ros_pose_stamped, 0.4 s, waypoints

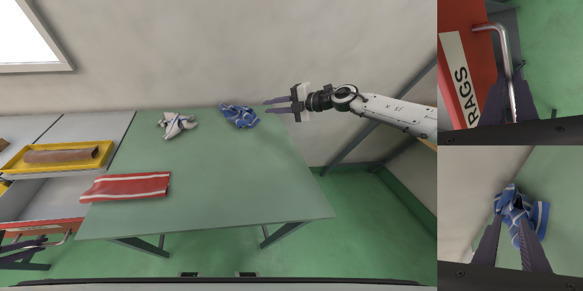R 693 -212 958, 61 61 -50, -36 -36 -86, 27. L 225 585 742, 38 4 -92, -92 -8 -38, 12. Base. Head 0 48. Camera 149 0 1313, 67 0 -74, 0 -100 0
right_pose: {position: {x: 0.6932, y: -0.2119, z: 0.9581}, orientation: {x: -0.801, y: 0.332, z: -0.192, w: 0.459}}
right_gripper: {position: 0.0266}
left_pose: {position: {x: 0.2251, y: 0.5853, z: 0.7420}, orientation: {x: -0.723, y: 0.663, z: -0.131, w: 0.144}}
left_gripper: {position: 0.0118}
base: {forward: 0.0000, left: 0.0000, turn_left: 0.000}
head: {pan: -0.001, tilt: 0.839}

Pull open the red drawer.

right_pose: {position: {x: 0.6931, y: -0.2121, z: 0.9582}, orientation: {x: -0.801, y: 0.332, z: -0.193, w: 0.459}}
left_pose: {position: {x: 0.2163, y: 0.5840, z: 0.7410}, orientation: {x: -0.721, y: 0.667, z: -0.128, w: 0.140}}
left_gripper: {position: 0.0258}
